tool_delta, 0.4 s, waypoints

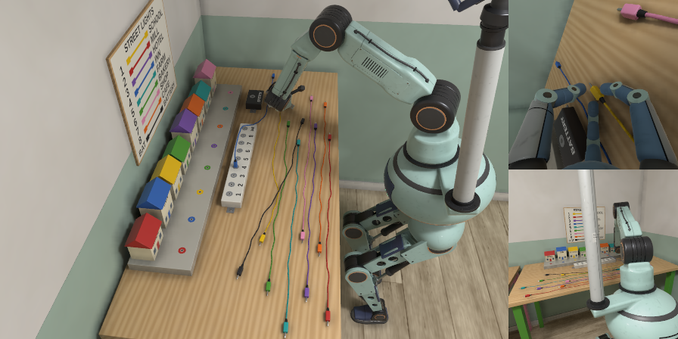R 92 1007 1465, 11 57 81, -9 82 -57, 26, tips 0 -21 147, 18 10 146, -18 11 146. Base. Camera 1790, -1 69 72, 100 2 0

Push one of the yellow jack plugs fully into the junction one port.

R500503502500500500501t500501499i500500500m500500500 B500500500
